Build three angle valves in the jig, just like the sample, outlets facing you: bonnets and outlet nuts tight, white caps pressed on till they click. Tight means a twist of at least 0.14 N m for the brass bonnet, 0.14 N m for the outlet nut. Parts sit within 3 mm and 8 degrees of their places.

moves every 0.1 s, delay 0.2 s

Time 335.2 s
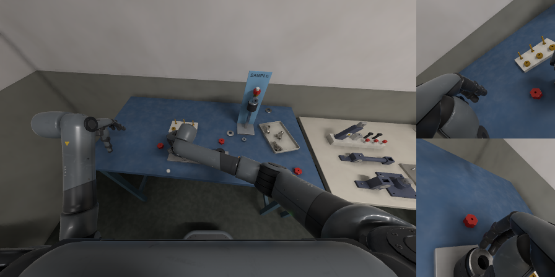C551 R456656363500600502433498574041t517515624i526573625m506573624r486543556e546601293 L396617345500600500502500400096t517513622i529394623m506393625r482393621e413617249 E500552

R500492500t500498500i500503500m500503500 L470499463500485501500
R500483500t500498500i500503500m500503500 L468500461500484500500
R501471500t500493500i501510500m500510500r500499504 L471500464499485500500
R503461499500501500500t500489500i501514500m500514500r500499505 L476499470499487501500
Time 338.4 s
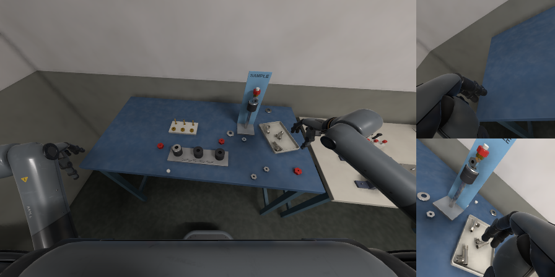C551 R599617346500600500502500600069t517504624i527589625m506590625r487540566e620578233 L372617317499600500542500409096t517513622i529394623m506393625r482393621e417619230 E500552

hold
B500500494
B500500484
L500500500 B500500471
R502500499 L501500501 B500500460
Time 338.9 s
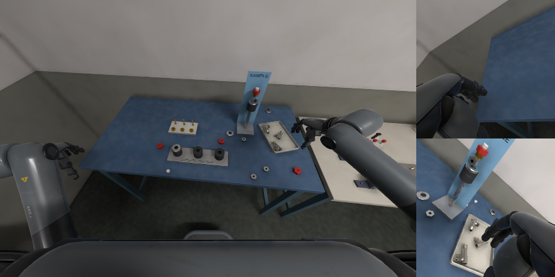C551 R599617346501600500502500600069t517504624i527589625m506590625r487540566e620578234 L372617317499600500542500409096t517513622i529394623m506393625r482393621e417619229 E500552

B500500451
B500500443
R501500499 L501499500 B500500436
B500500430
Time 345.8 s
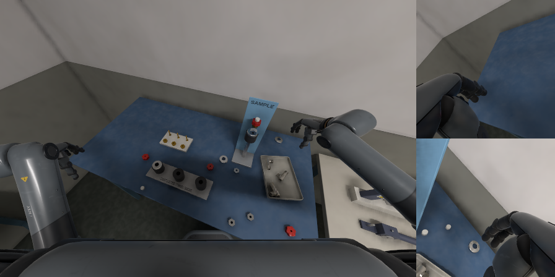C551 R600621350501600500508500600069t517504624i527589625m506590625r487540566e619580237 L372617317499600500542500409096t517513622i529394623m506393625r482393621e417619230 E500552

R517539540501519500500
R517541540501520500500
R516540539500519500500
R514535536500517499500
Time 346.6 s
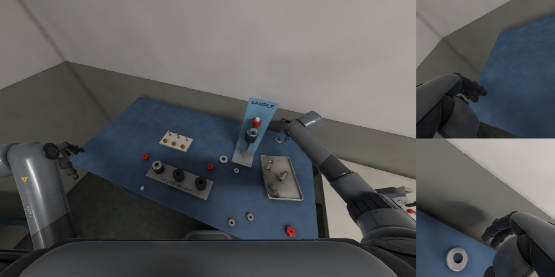C551 R614651379500600499555501583069t517504624i527589625m506590625r487540566e601597268 L372617317499600499542500409096t517513622i529394623m506393625r482393621e417619229 E500552

hold
hold
hold
R497505502
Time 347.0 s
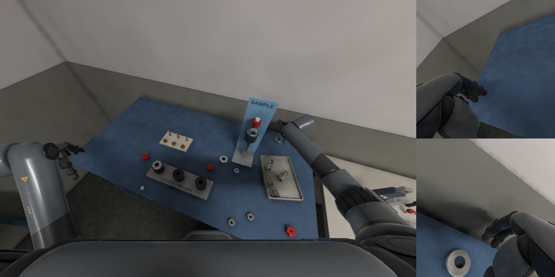C551 R615656382500600500558500581069t517504624i527589625m506590625r487540566e598598271 L372617317499600500542500409096t517513622i529394623m506393625r482393621e417619230 E500552

R494510504
R492515506
R492518507
R493519505
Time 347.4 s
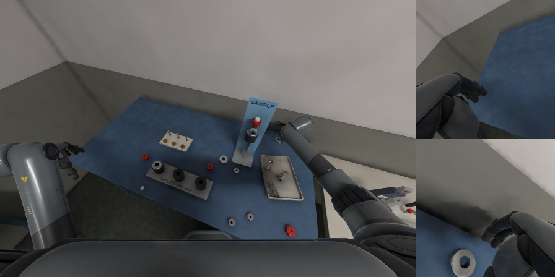C551 R614659383500600500558500581069t517504624i527589625m506590625r487540566e597599272 L372617317499600500542500409096t517513622i529394623m506393625r482393621e417619230 E500552

R495519503
R497515502
R499511501
R500506500
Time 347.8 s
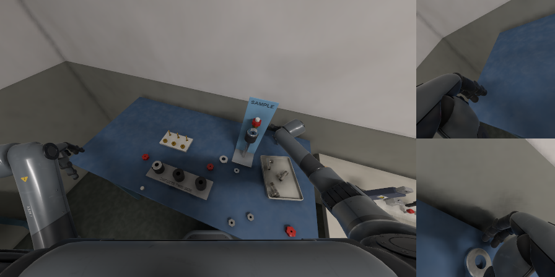C551 R611668385501600500558500581069t517504624i527589625m506590625r487540566e592601276 L372617317499600500542500409096t517513622i529394623m506393625r482393621e417619230 E500552

hold
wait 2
R500502499t500504500i500495500m500494501
R500501499t500510500i499490500m500489501
Rt500510500i499489500m500488500
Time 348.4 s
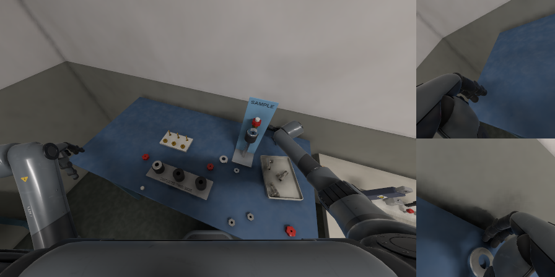C551 R611669386501600500558499581069t516504624i527589625m506589624r487540566e591601277 L372617317499600500542500409096t517513622i529394623m506393625r482393621e417619230 E500552

Rt500510500i499489500m500488500
Rt500509500i500495500m500494500
Rt500509500i499495500m500495500
Rt501500499i500498499m500498499
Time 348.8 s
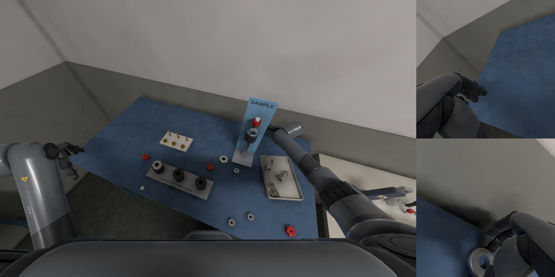C551 R611669385501600500558499581049t516513624i526578625m506578625r487540566e591601277 L372617317499600500542500409096t517513622i529394623m506393625r482393621e417619230 E500552

Rt501503499i500496499m500495498r500500499
Rt501509498i500494499m500493498r500500497
Rt501511499
Rt501514498i500494499m500493499r500500497
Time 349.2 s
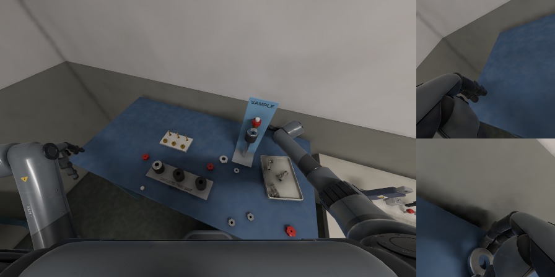C551 R611669385501600500558500581043t517515624i526574624m506575624r487540566e591601277 L372617317499600500542500409096t517513622i529394623m506393625r482393621e417619230 E500552

Rm500493499r500500497
R501499500i500494499
R501492500m500492498r500500497
R501483497500501500500t500511499i500495500m500493499r500500497
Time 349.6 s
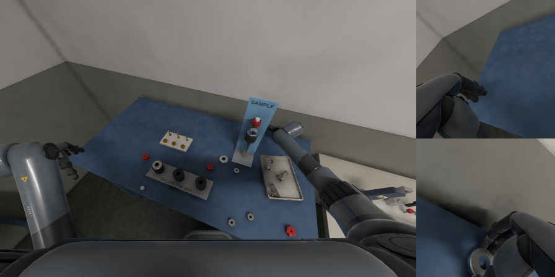C551 R611669385501600500558500581040t517516623i526572624m506573624r487540562e591601277 L372617317499600500542500409096t517513622i529394623m506393625r482393621e417619230 E500552

R500480483500506500500t500509499i500496500m500494499e515500481
R498481466500511500500r500501498
R498484450500515500500t501510499m500494498
R497486440500518501500t501512499i500495499m500493498r500501499
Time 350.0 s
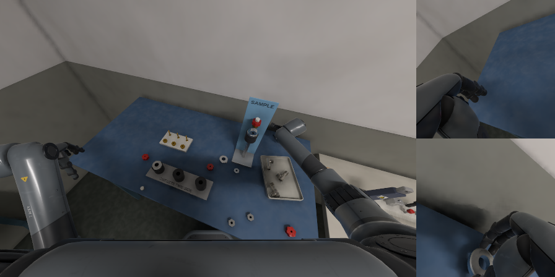C551 R611663382501600500561500579041t516516623i526572625m506573625r487540559e594601272 L372617317499600499542500409096t517513622i529394623m506393625r482393621e417619229 E500552

R494487436499518501500t501513498i500494499r500501499
R488488438499515500500t501514498r500501499e506505452
R475489444499508500500m500493498r500501499e503503456
R462489450499500500500r500501499e499502461
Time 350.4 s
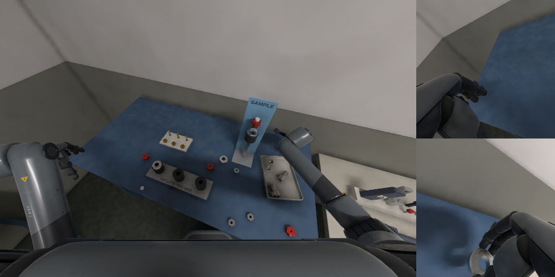C551 R608657358500600500579500562040t517516624i526572625m506573625r487541557e599605251 L372617317499600499542500409096t517513622i529394623m506393625r482393621e417619230 E500552

R451489459499493500500e498501468
R444490467499488500500e498500477
R440492474499483500500e498500485
R438493479499480501500e498501492
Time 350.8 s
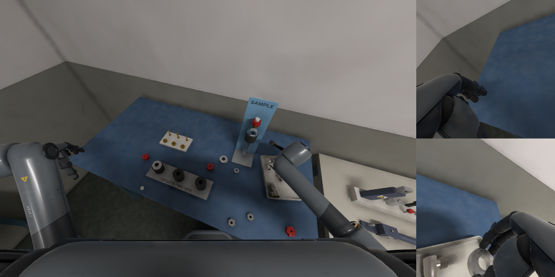C551 R593652336501600501580499560040t517516624i526572625m506573625r486543556e600606233 L372617317499600500542500409096t517513622i529394623m506393625r482393621e417619230 E500552

R436493483499479501500e497502500
R435493486500478501500e496504506
R435493489500476501500e494506512
R435493491500475500500e492508517
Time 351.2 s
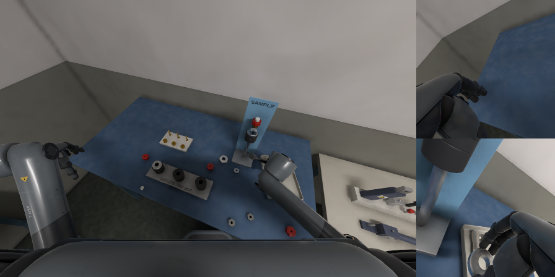C551 R566649327501600500560499580040t517516624i526572625m506573625r486543556e599607229 L372617317499600500542500409096t517513622i529394623m506393625r482393621e417619230 E500552

R434494493500475501500e490509521
R434494493500475501500e487510525
R434494493500475501500e483510528
R434494494500475501500
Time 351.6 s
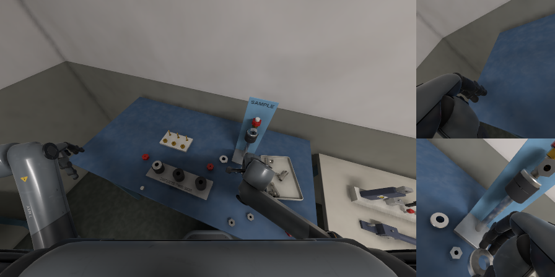C551 R538647323501600500528499596040t517516624i526572625m506573625r486543556e595610236 L372617317499600500542500409096t517513622i529394623m506393625r482393621e417619230 E500552

R433495495500475501500
R433495495500476501500
R433496496500477501500
R433496498500478501500e466504537
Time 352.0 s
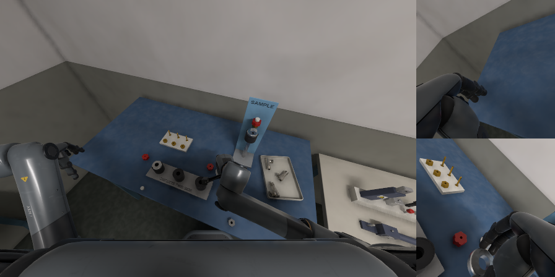C551 R509644320501600500491500600040t517516624i526572625m506573625r486543556e586615249 L372617317499600500542500409096t517513622i529394623m506393625r482393621e417619230 E500552

R434498503500480501500
R436502508500484501500
R444508513500491501500
R456514515501496501500t500513498m500492498
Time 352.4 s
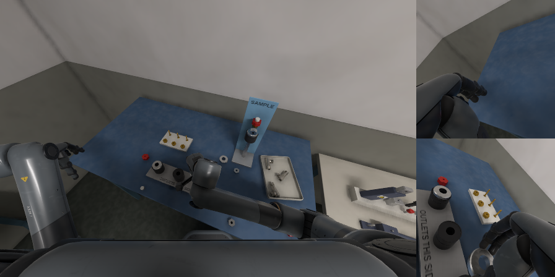C551 R481643320501600500461500592040t517516624i526572625m506573625r486543556e571617264 L372617317499600500542500409096t517513622i529394623m506393625r482393621e417619230 E500552

R476520510
R493521504
R500514501
R501505500
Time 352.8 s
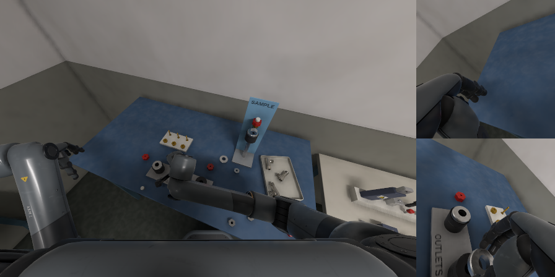C551 R463649325501600500453500588040t516516623i526572625m506573625r486543556e557616271 L372617317499600499542500409096t517513622i529394623m506393625r482393621e417619230 E500552

hold
hold
hold
hold
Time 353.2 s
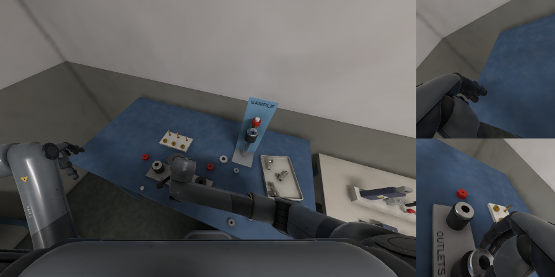C551 R462653326501600501453500588040t516516623i526572625m506573625r486543556e557617271 L372617317499600500542500409096t517513622i529394623m506393625r482393621e417619230 E500552

R499503499
R498507498501499499500
R499507499
R500506500
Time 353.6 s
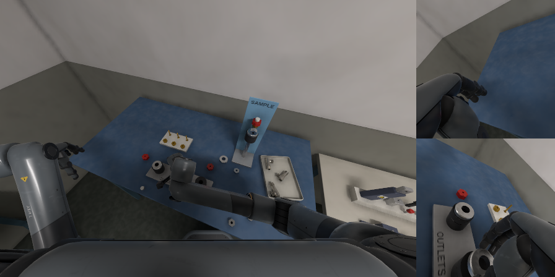C551 R462653326501600501453499588040t516516623i526572625m506573625r486543556e557617270 L372617317499600500542500409096t517513622i529394623m506393625r482393621e417619230 E500552

R500506500
R500505500e501498502
hold
hold
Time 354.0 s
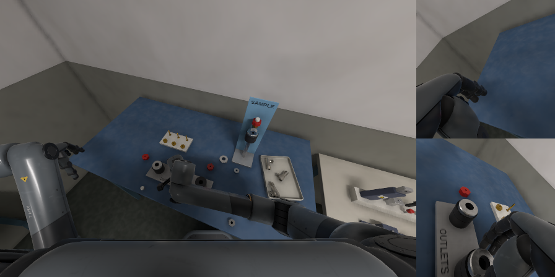C551 R462656325502600502452499588040t516516623i526572625m506573625r486543556e557617270 L372617317499600500542500409096t517513622i529394623m506393625r482393621e417619230 E500552

hold
Rt500507500i500497500m500496499 L507500508500503500500
R500500500t500501500i500500501m500499500 L515500517500507500500
Rt500499500i500501500m500501500 L521500526500511500500
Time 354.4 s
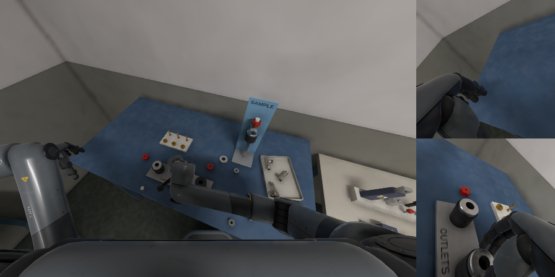C551 R462657326501600502452499588040t516516623i526572625m506573625r486543556e557617271 L372617317499600500542500409096t517513622i529394623m506393625r482393621e417619230 E500552

R500499500t500499500i500502500m500502500 L526500532500513500500
R500493500t500498500i500502500m500502500 L530500537500515500500
R500486500t500497500i500503500m500503500 L532500539500516500500
R500476500t501493500i501510500m500509500r500499504 L530499535501515500500
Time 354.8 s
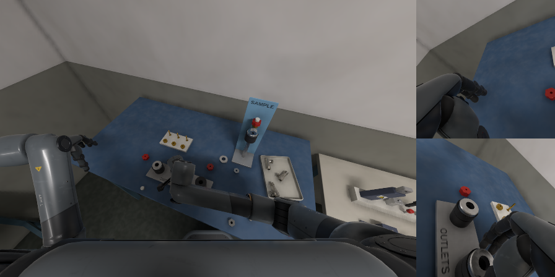C551 R462657325502600502452499588044t516514624i526573625m506575625r486543556e557617271 L381617327499600499528500404096t517513622i529394623m506393625r482393621e415618235 E500552

R500468500t501489500i501515500m500514500r500499505 L526499530501513500500
R500465499t501492500r500500506 L520500523501510499500
R500466499i501507499m500506499r500499506e495495511 L513500516501506499500
R500471500t500499500e498492517 L506500508500503500500
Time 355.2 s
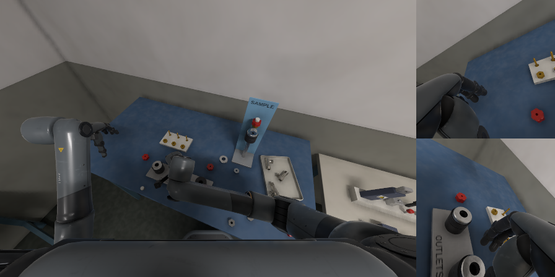C551 R461647325501600502452499588059t516508624i527583625m506583625r487542559e556616272 L394617342498600499506500400096t517513622i529394623m506393625r482393621e412617246 E500552

R500479500r500498504e501490518
R500490500t500501500r500499502e501493512
R500497499
hold
